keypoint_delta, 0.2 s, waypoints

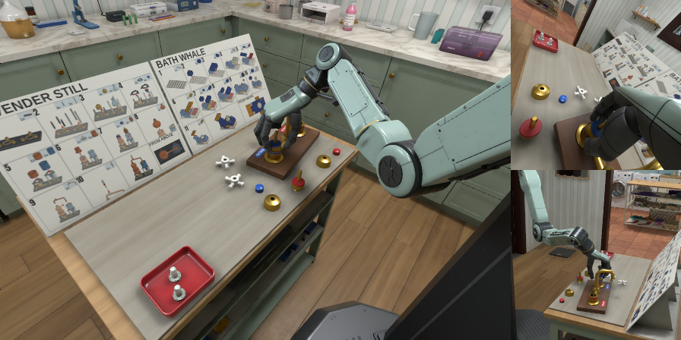R 85 471 672, 0 100 0, -99 0 -14, 39, tips 21 30 149, 31 85 150, 8 89 151, -13 48 80. Base. Camera 561, 2 65 76, 100 -4 0

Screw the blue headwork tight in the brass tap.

R497500525497500499506501500t499498500m500494499r500500500
